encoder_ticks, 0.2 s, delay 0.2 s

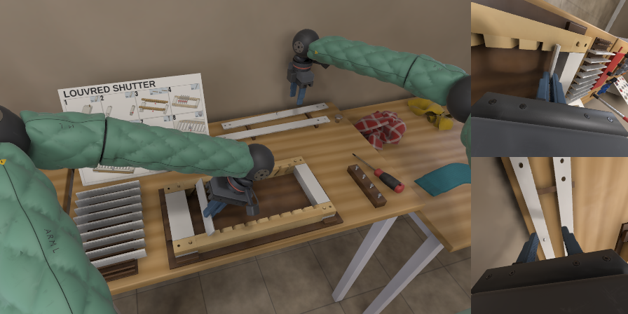R joints 99 35 -103 65 -80 86 117, 996 -310 108, 0 1 -100, -100 -3 0, 47. L joints 111 26 -119 121 93 -99 88, 612 120 62, 5 58 -82, 0 82 58, 5. Torso joints 598. Base. Camera 139 193 736, 68 -21 -70, -29 -96 1
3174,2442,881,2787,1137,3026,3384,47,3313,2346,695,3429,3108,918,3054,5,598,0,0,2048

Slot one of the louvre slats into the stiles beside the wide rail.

3174,2442,881,2787,1137,3026,3384,47,3298,2357,685,3419,3109,921,3043,0,598,0,0,2048
